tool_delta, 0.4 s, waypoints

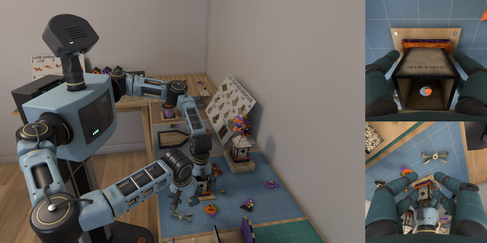R 4 644 557, 11 95 29, -94 0 34, 24, tips 19 -21 131, 19 20 131, -19 21 131, -19 -21 131. L 62 754 715, 0 100 -2, 99 1 14, 86, tips 19 51 131, 19 -51 131, -19 -51 131, -19 51 131. Base. Camera 1636, -1 52 86, 100 1 0

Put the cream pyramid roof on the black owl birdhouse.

R500500500500500500501t500500500i500500500m500500500r500500500 L499500465500500500501t500500500i500499500m500499500r500501500 B500500500
